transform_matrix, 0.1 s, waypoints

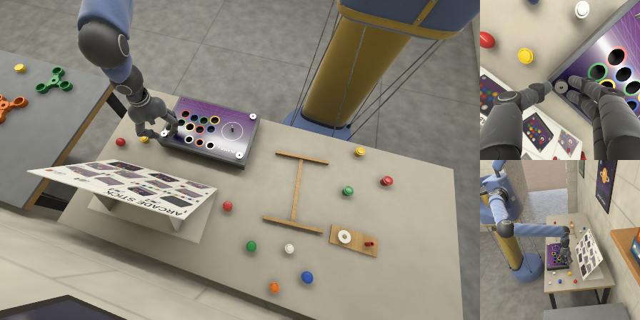R 716 -608 87, -1 -1 -100, -75 67 0, 28, tips 0 -26 177, 15 24 178, -15 24 178. Base. Camera 971 -183 765, -36 -17 -92, -40 92 -1
matrix: -0.665 -0.747 -0.008 0.716 -0.747 0.665 -0.006 -0.608 0.010 0.002 -1.000 0.087; gripper: 0.028; thumb: 0.000 -0.026 0.177; index: 0.015 0.024 0.178; middle: -0.015 0.024 0.178
base: 0.000 0.000 0.000

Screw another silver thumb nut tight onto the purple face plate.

matrix: -0.120 -0.993 -0.013 0.716 -0.993 0.120 -0.004 -0.608 0.005 0.012 -1.000 0.086
